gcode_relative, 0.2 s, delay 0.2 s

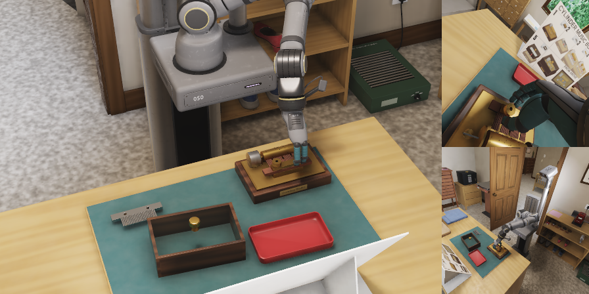R 518 92 97, -17 5 -98, 95 -27 -18, 28, tips 13 19 104, 21 60 105, 5 60 105. Base. Camera 1693 -472 1221, -73 23 -65, 33 94 -3

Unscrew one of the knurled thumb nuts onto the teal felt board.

G91 G1 X0.2 Y0.8 Z-1.0 A-0.2 B-0.3 C-23.8 S28.5
